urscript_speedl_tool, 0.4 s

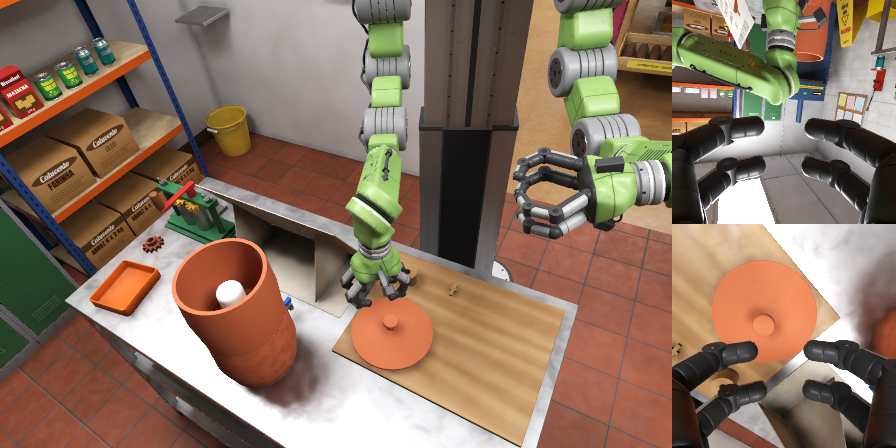R -21 762 542, -6 100 1, -96 -5 -26, 34, tips 18 -27 131, 18 23 131, -18 23 130, -18 -23 130. L 198 462 484, -96 18 19, -18 7 -98, 30, tips 18 23 131, 18 -23 131, -18 -23 130, -18 23 131. Base. Camera 936, -10 70 70, 99 14 0

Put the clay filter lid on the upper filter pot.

speedl(in_tool([0.005, -0.062, 0.114, 0.09, 0.02, 0.00]), a=5) # right
rq_move(193) # right
set_thumb([0.000, 0.022, -0.006]) # right
set_index([0.000, 0.005, 0.002]) # right
set_middle([0.000, 0.007, 0.003]) # right
set_ring([0.000, -0.006, 0.002]) # right
speedl(in_tool([0.000, 0.000, -0.001, 0.00, 0.00, 0.00]), a=5) # left
rq_move(195) # left
set_thumb([0.000, 0.000, 0.000]) # left
set_index([0.000, 0.000, 0.000]) # left
set_middle([0.000, 0.000, 0.000]) # left
set_ring([0.000, 0.000, 0.000]) # left
set_base([0.000, 0.000, 0.000])
